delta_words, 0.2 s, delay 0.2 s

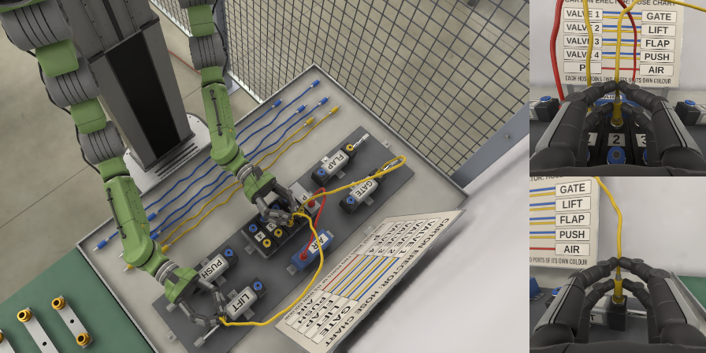R -96 1048 100, 79 -4 -61, -61 0 -79, 0, tips 18 -6 147, 18 8 147, -18 12 147, -18 -11 146. L 80 1050 351, 68 -4 -73, -74 0 -68, 0, tips 19 7 147, 18 -9 147, -18 -12 146, -18 11 146. Base. Camera 1159, 1 91 40, 100 -1 0

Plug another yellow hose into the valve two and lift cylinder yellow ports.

R down 26 away 2 tipaway 1 tipleft 2t500531479i500459470m500460472r500540473 L left 1 down 24 away 2 tipaway 2 tipleft 1t500470480i500541470m500539474r500463475 B500500500
